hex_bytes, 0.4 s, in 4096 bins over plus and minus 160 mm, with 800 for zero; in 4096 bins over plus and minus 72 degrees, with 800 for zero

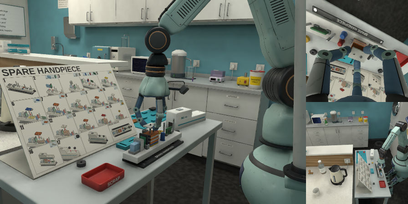R 9 228 720, -1 100 0, -62 -1 -78, 33, tips 0 -24 147, 21 13 146, -21 13 146. Base. Camera 327, 1 22 98, 100 -4 0

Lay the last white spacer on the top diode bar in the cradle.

7FF802854800800800E09800800800800800800800800800800800800
